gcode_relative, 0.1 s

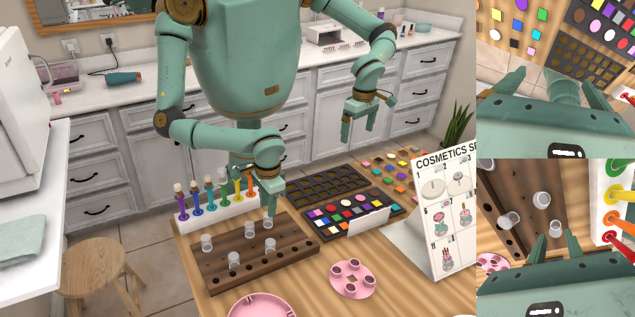R 399 -221 80, 0 0 -100, -98 18 0, 36. L 377 162 171, -1 0 -100, 0 -100 0, 110. Base. Camera 951 -650 713, -71 44 -55, 56 83 -6

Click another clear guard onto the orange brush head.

T1 G91 G1 X0.3 Y0.0 Z-4.5
